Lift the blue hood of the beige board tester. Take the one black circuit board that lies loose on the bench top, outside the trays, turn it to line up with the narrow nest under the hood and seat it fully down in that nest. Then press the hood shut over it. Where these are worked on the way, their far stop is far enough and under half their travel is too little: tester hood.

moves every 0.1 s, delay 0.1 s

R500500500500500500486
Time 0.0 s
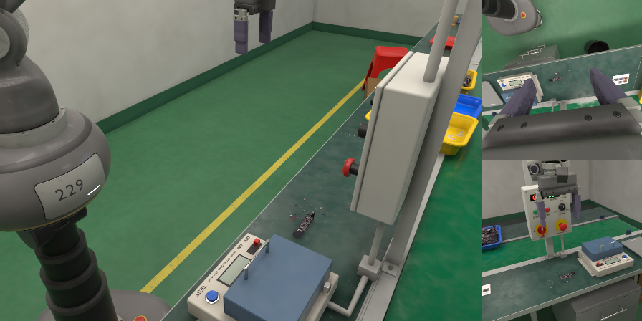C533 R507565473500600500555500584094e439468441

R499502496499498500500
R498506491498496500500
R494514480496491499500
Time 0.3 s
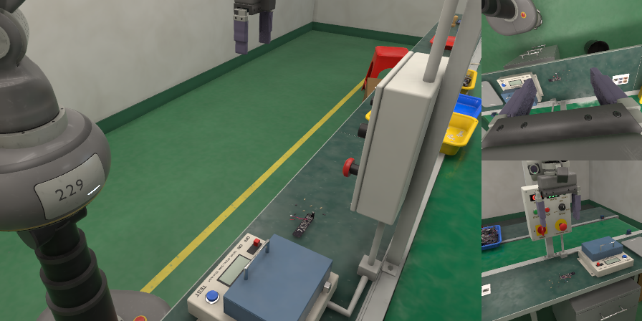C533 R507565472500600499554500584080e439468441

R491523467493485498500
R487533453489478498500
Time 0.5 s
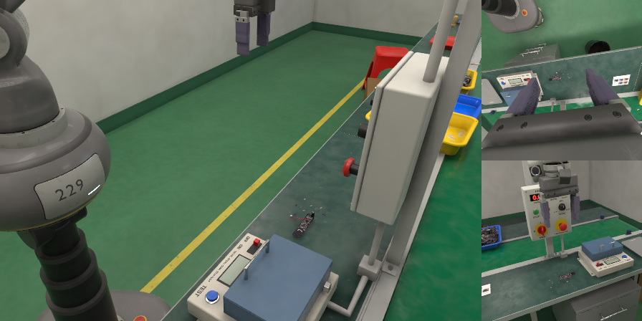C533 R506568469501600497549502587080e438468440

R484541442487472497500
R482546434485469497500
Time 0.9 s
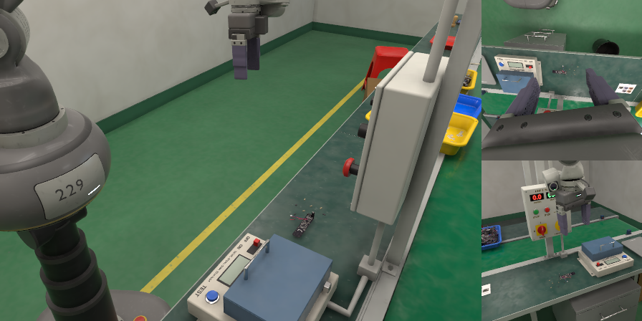C533 R502579453506599486526512596080e438467438

R481550428483465497500
R481551428483464497500
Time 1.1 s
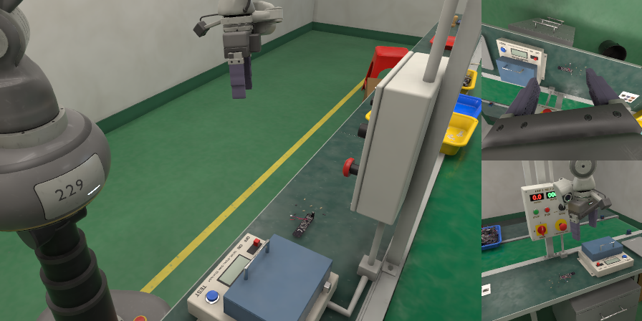C533 R500587442511597478509521597080e439468438

R481551428483464496500
R481551431484466497500
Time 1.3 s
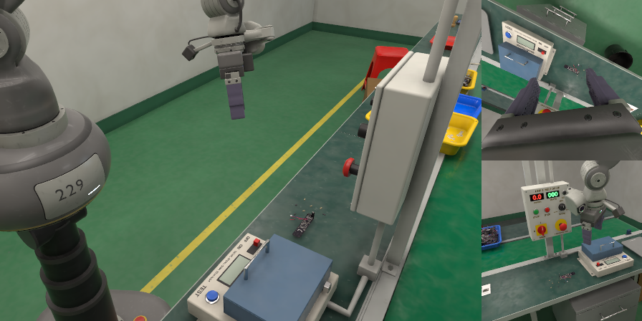C533 R497595431517595472491529595080e441470441

R480549436485468498500e513560597
R480545439486469498500e513588615
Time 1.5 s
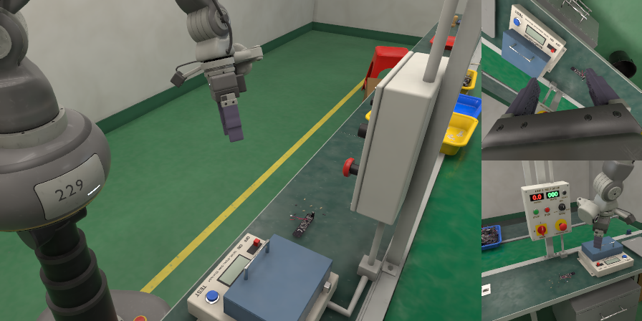C533 R494605418526591468472539588080e444476451

R482542437485468497500e518615611
R488539435483467495500e523637589
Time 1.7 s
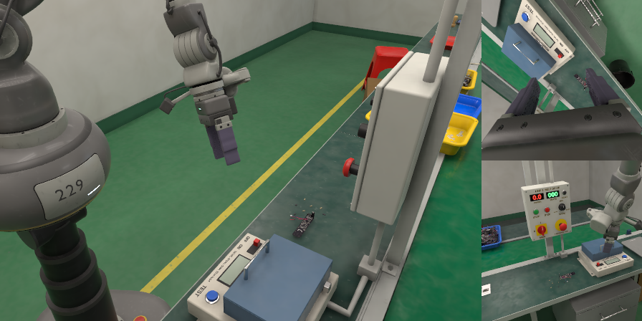C533 R491611412528590467462542582080e446490468

R495540435483467494500
R502541441483469494500
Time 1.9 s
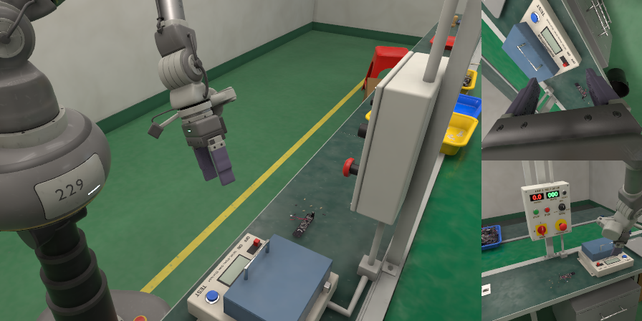C533 R488619400538586466447550569080e451511480

R507541451486473495500
R511538462489479496500
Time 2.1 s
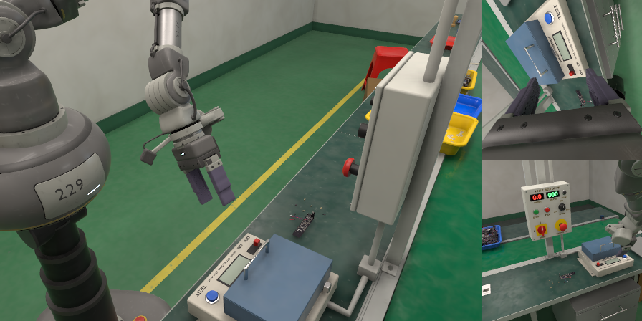C533 R489624394543583466441555559080e455531482

R512531475492485497500e509573493
R511523485e504548494
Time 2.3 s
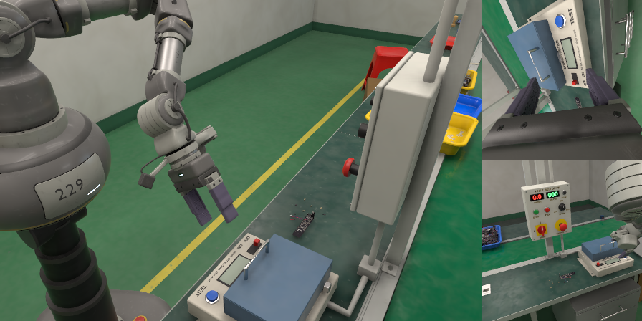C533 R491631387549580466435560547080e457543481

hold
R504506497499498499500
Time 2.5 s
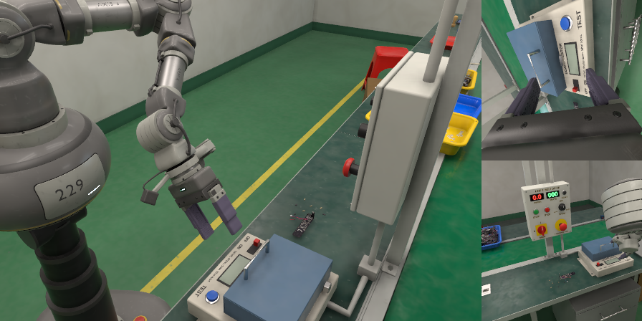C533 R492634386551579466434561544080e457549481

hold
hold
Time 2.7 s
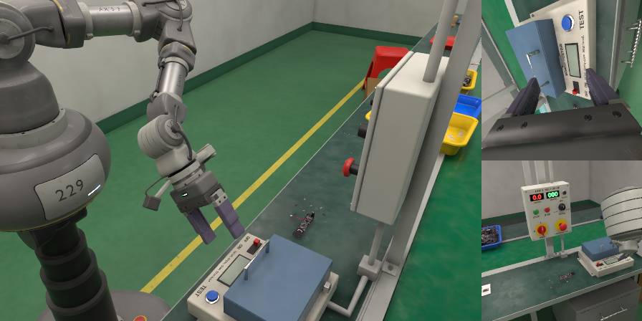C533 R493634385552579467434561543080e457550480

hold
R504506496
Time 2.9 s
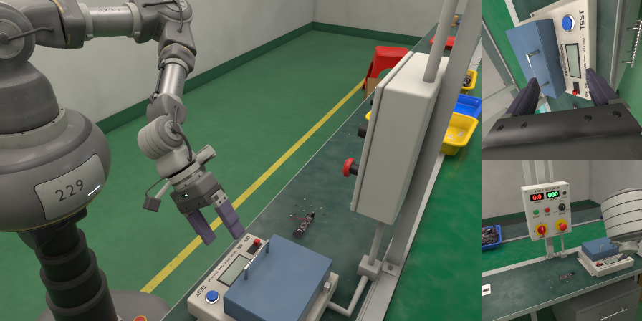C533 R493634385552579467434562543080e457550480

R509513492
R514521488
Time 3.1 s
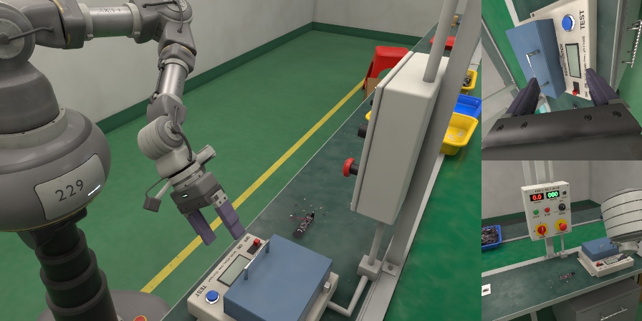C533 R493635385552579467434562543080e458551480

R518525487
R518524487
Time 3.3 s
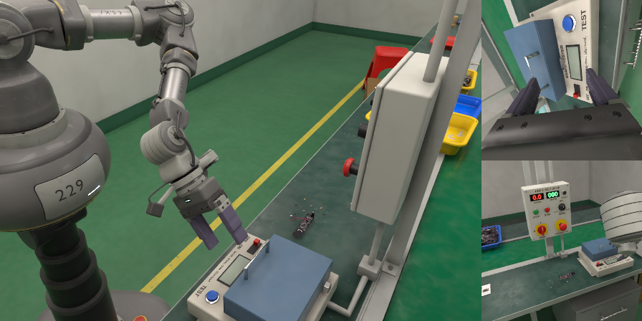C533 R495638383552579467434562543080e460554477

R517519489
R514509490e506509490
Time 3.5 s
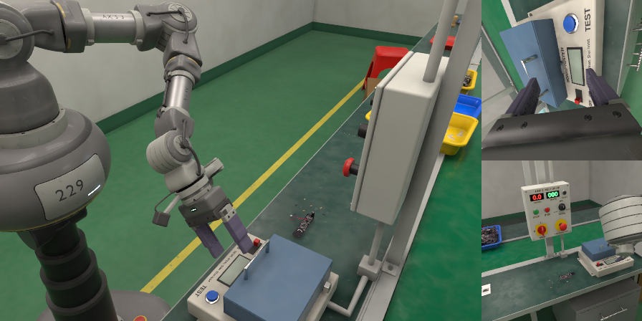C533 R498642381552579467434562543080e461556474

R513498492499500499500e504502494
R513486491499500498500e504495496
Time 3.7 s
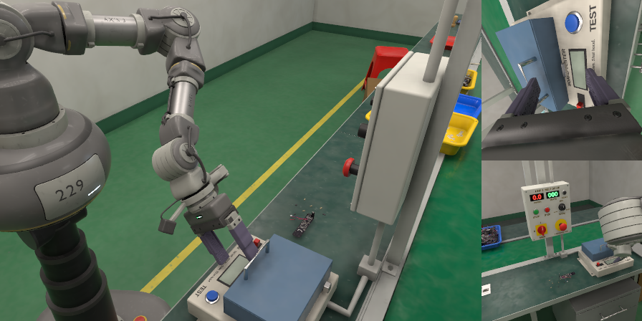C533 R500643380552579466434562543079e462557473

R517478489498500497500
R523472485498500496500
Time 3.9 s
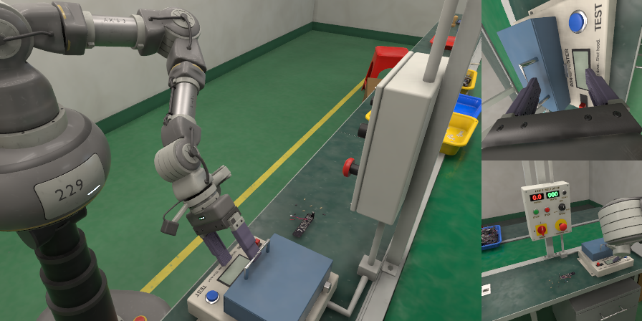C533 R502641379552578466435563542079e462556473

R529470482497500495500
R534469478496500495500
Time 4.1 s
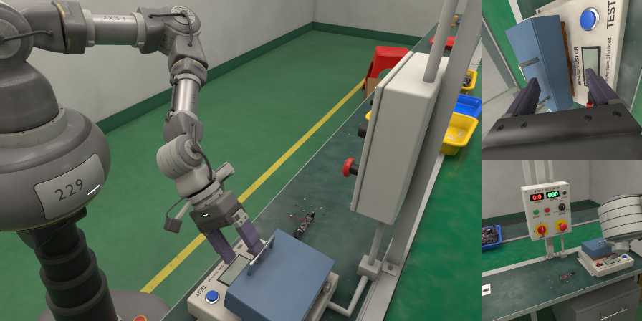C533 R505637377554577465436564542079e464554471

R537470476496500494500e512489483
R540473474496500494500e512494482
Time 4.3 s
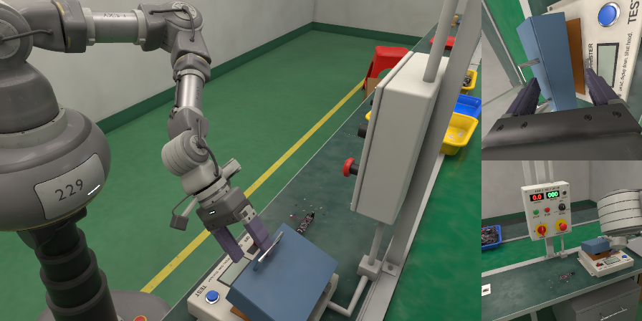C533 R510633374556574463438567541079e466551469

R539476474496500494500
R537472476
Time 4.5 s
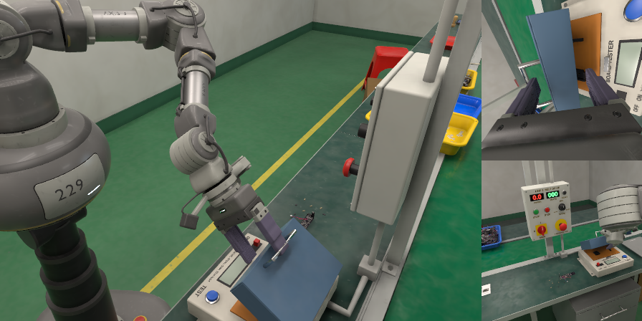C533 R516629370558572462440569540079e468551466

R535467477497500496500
R534463478498500496500
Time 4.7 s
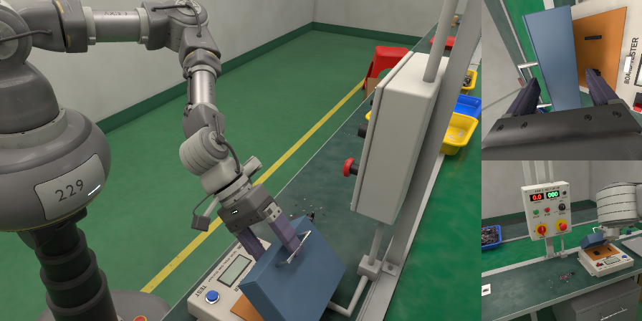C533 R521626366559571461441571539078e470548463

R534464477498500496500e511482479
R535471476498499496500
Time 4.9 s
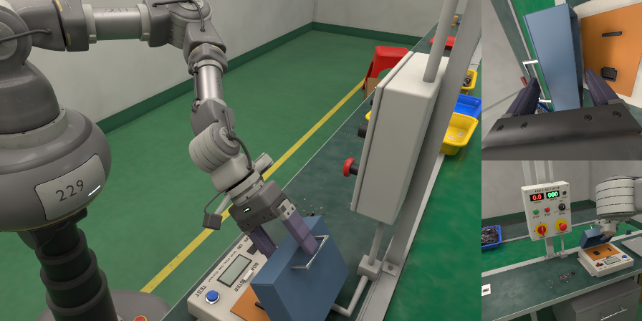C533 R528619362561569460443573538080e471544460

R538477474
R537482475498500497500
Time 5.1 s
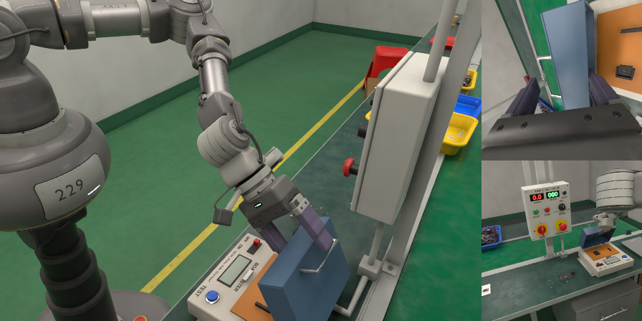C533 R532616359562568460443574537080e473543456

R535487477498500497500
R528492481498500497500
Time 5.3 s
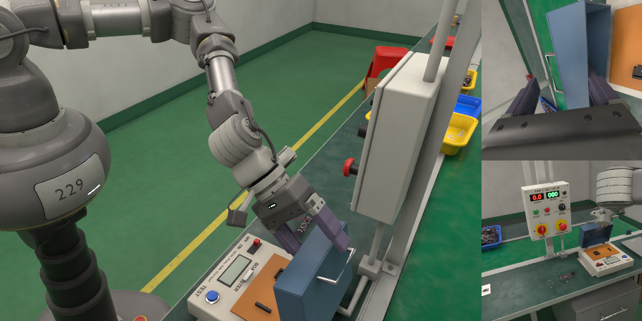C533 R538614356563566459444575536080e475542452

R521495486
hold
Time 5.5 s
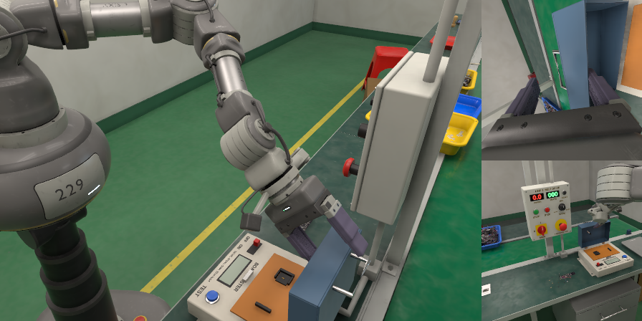C533 R542613353564565459445576536081e476542449

R506498496
hold
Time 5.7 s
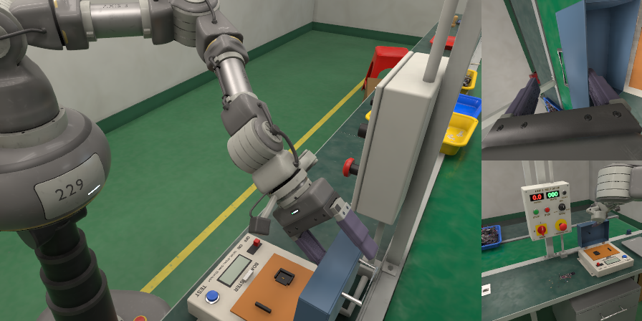C533 R544612351564565459446576535081e476542448

hold
hold
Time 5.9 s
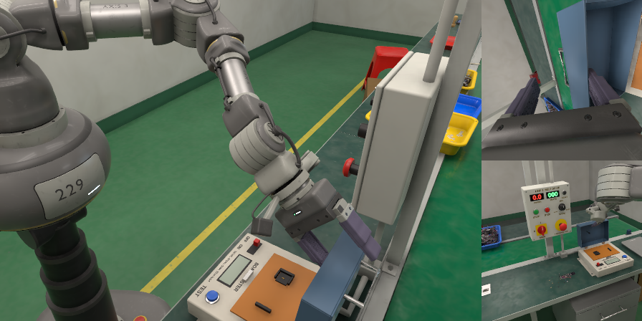C533 R545612351564564459446577535081e476542447

R496499502
R491499506e497502510
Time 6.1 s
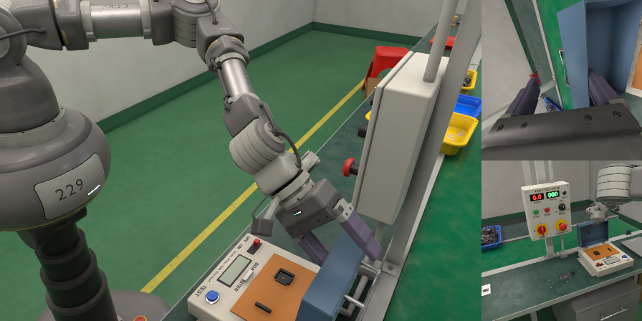C533 R544612351564564458446577535080e476542447

R480500515502500501500e495500518
R470503526504499503500
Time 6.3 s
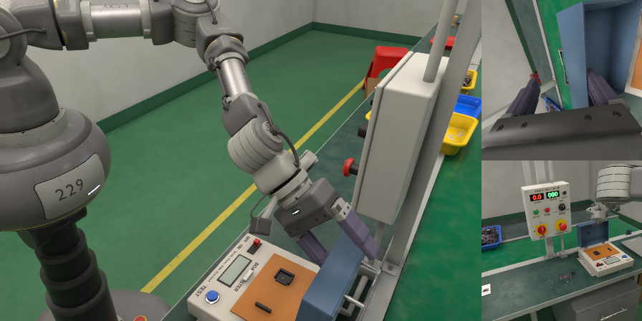C533 R543612352564564459446576535080e476542449

R462507541509497505500
R459511554515496508460e488469526
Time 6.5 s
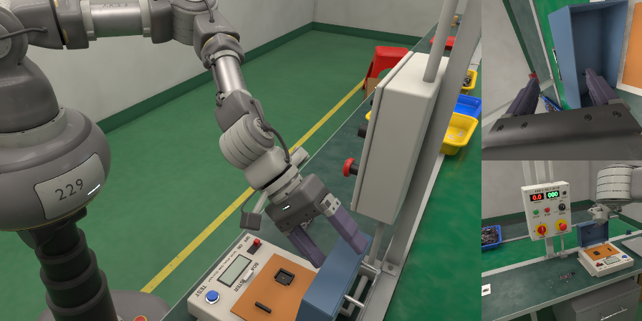C533 R538613357564567461445575537080e474541453

R464518568520495511460e488461521
R473524579524494514460e489458514
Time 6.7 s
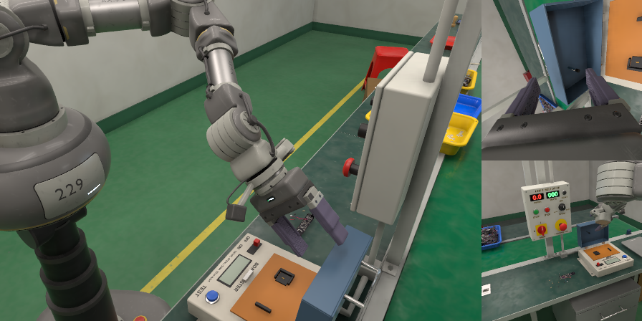C533 R530616369560574471439567543073e473536457

R487532586527493516500e492461506
R499537589528493517464e497471496
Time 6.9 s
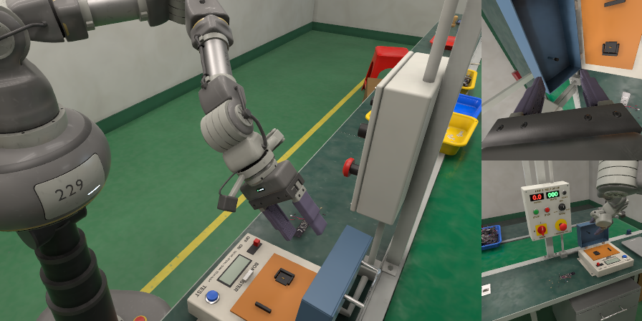C533 R528620381555582483433555549040e471530459

R510542588528493518500e502485490
R517546584527493517500e506499486
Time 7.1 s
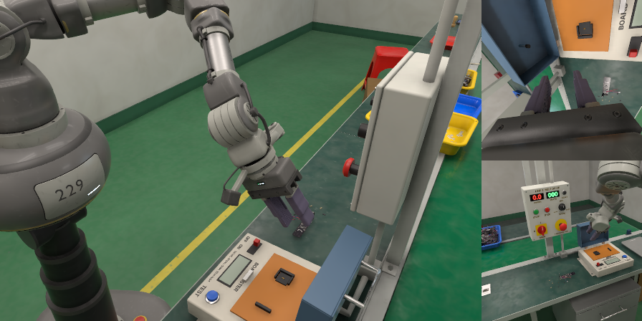C533 R530627394548588497427542554035e471527458

R521550579525493517500e511513480
R522554572524493517500e514527476
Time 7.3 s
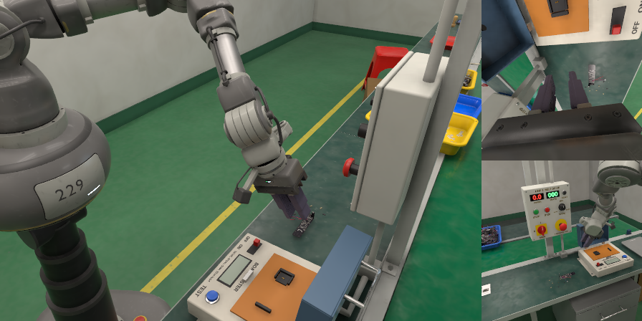C533 R532632403542590506423532556026e472528456

R520555564523494516500e515539474
R517553554521495515500
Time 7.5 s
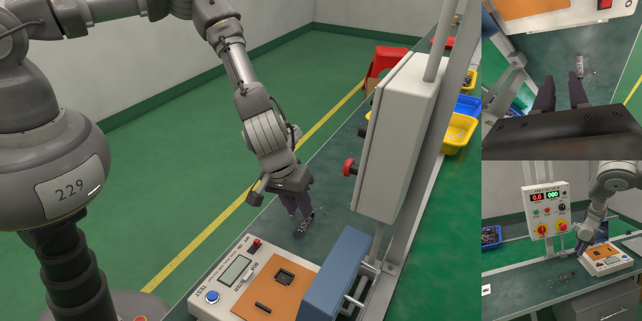C533 R535640413534592518419518556026e474532453

R512543540517496512500
R507532526512497508500
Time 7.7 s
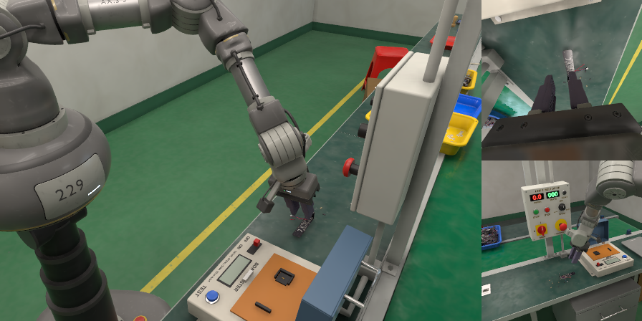C533 R538648420526592528417507555026e476539449

R504518514
R501509507504499502500
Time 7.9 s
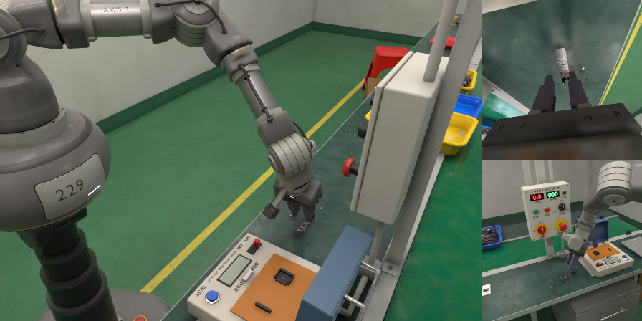C533 R538652423523592533416501554026e477543446

hold
hold
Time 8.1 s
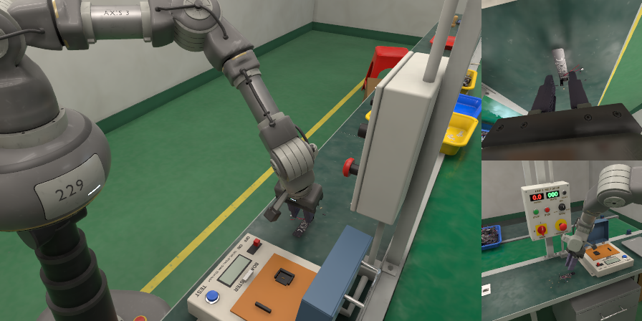C533 R538653424522591534416500554026e477544446

R500500501
hold
hold
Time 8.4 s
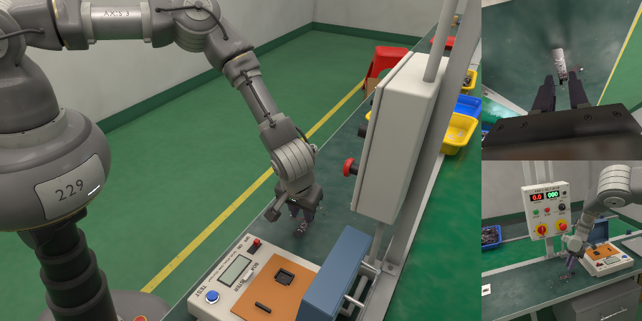C533 R538653424522591534416500554026e477544445

R500503500
R501508501
R501516501
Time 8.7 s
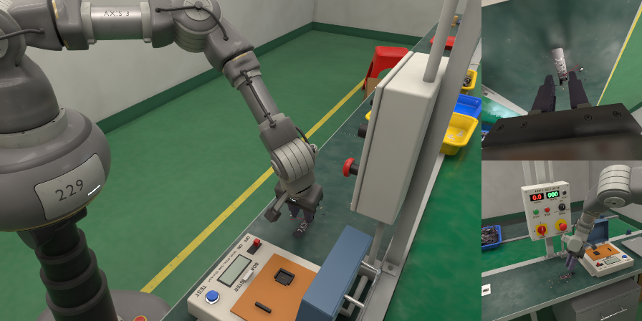C533 R538653424522591534416500554026e477544445

R502523501
R502525501
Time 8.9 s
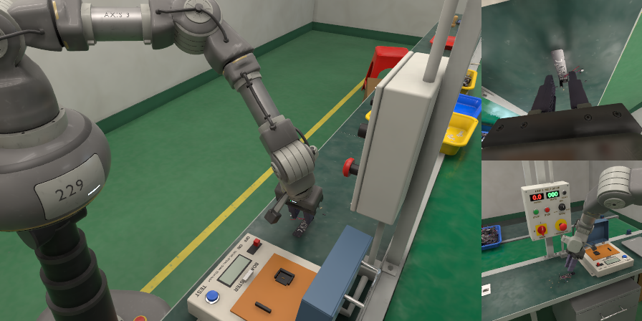C533 R539655424522591534416500554026e477547444

R502523501
R501517502
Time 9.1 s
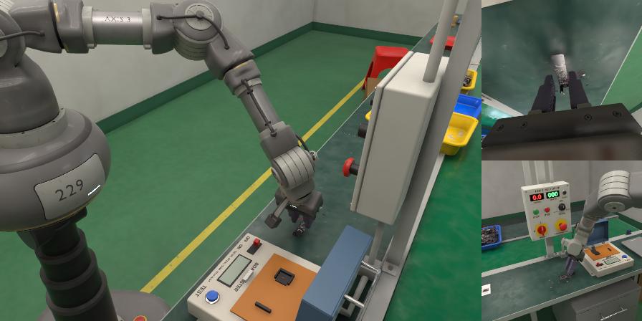C533 R539660424522591534416500554026e477550443

R501511502
hold
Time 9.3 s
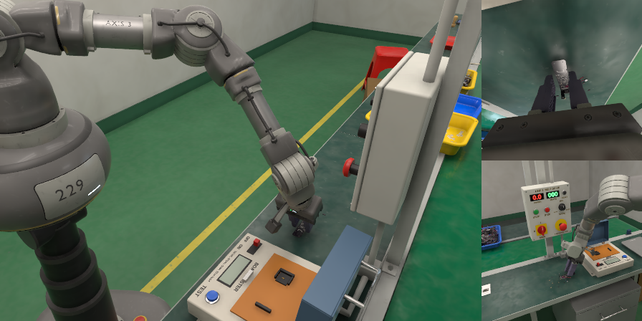C533 R539662425522591534416500554026e477552443

R500503501
hold
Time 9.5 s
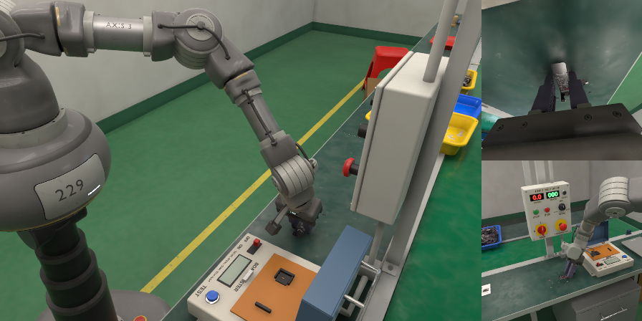C533 R539663425522591534416500554026e477552443

R500500500500500500490
hold
hold
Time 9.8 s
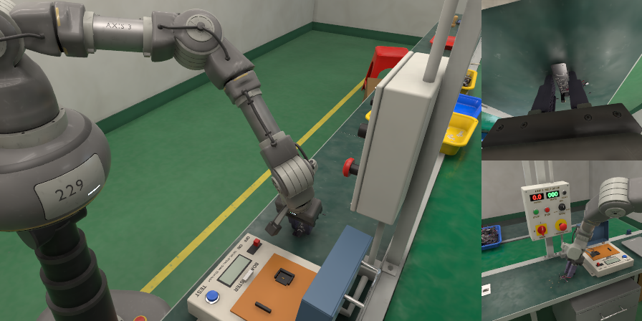C533 R539663425522591534416500554026e477552443

hold
hold
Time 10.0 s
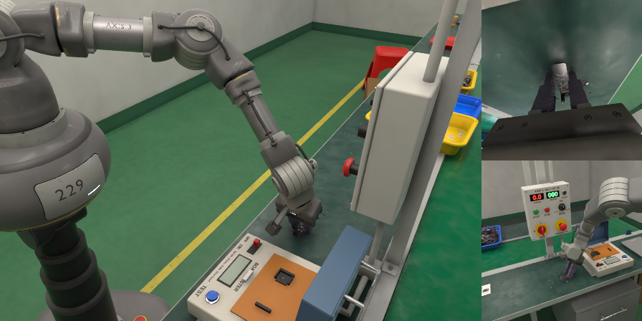C533 R539663425522591534416500554020e477552443

hold
hold
R500500501500500500494
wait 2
R500496500
R500491500500501500500
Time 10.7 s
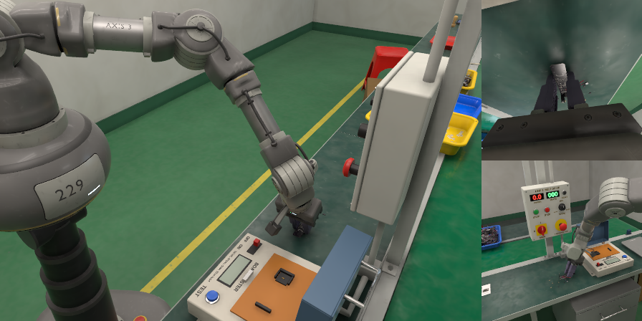C533 R539663425522591534416500554020e477552443

R498481499499507500500
R496471497498515500500
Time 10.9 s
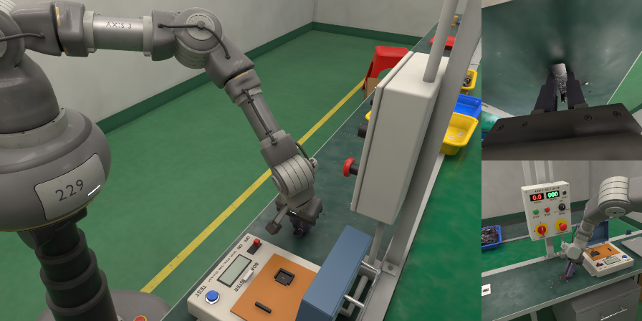C533 R540661425522591534417500555020e477550443

R492463493498529500500
R489458489498541498500e488450534
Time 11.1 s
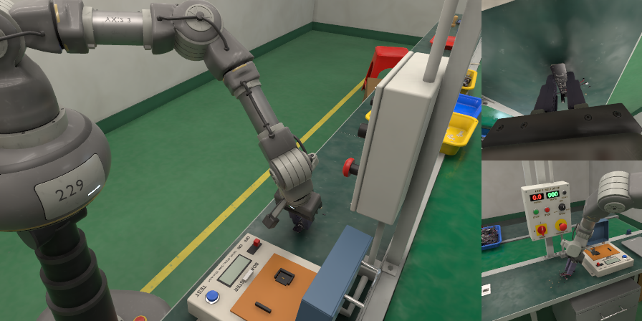C533 R539656424526592531423501564020e477544446

R484458484500550495500e485450535
R481461479502555490500e483456534
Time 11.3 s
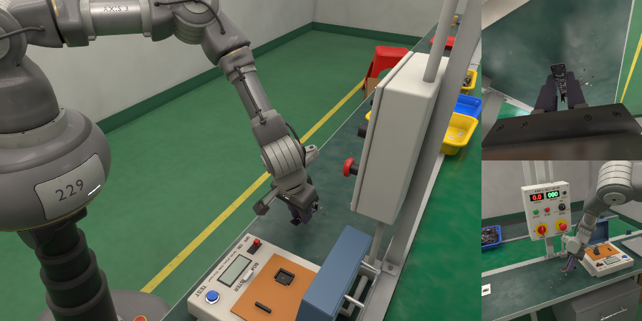C533 R537648422537591521446502584020e475537452

R479466473506557486500e483465530
R477470468510557484500e486476523
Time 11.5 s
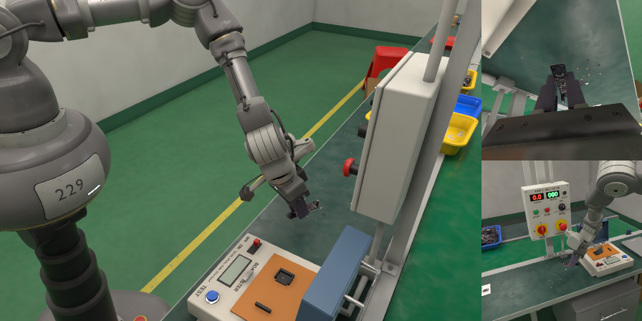C533 R534644419545588514466503594020e472530456

R476475463515555483500e491485514
R476479459519554483500
